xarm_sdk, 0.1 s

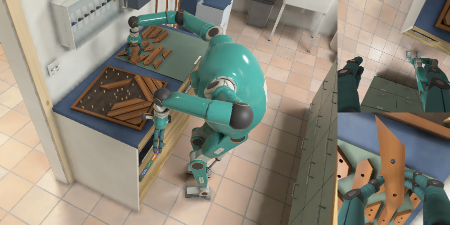R 569 -392 75, 1 0 -100, 99 10 1, 38, tips 0 -27 145, 12 28 146, -12 28 146. L 301 415 225, 0 0 -100, 0 -100 0, 126, tips 0 75 145, 12 -74 147, -12 -74 147. Base. Camera 238 1226 1209, 3 -70 -71, -99 -10 6
right.set_servo_cartesian([568.5, -392.3, 74.9, 179.6, 0.1, 95.9])
right.set_gripper_position(258)
right.move_thumb(0.0, -27.5, 144.7)
right.move_index(11.5, 28.0, 145.9)
right.move_middle(-11.5, 27.9, 146.3)
left.set_servo_cartesian([301.0, 414.6, 224.6, 179.7, -0.1, 0.0])
left.set_gripper_position(850)
left.move_thumb(0.0, 75.1, 145.4)
left.move_index(11.5, -74.0, 146.6)
left.move_middle(-11.5, -74.0, 146.6)
base.move(0.0, 0.0, 0.0)

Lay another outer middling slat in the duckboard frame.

right.set_servo_cartesian([600.1, -341.6, 74.0, 179.6, 0.1, 99.6])
right.set_gripper_position(161)
right.move_thumb(0.0, -9.6, 138.7)
right.move_index(11.5, 13.0, 141.9)
right.move_middle(-11.5, 12.9, 142.3)
left.set_servo_cartesian([300.9, 414.6, 224.5, 179.6, -0.1, 0.0])
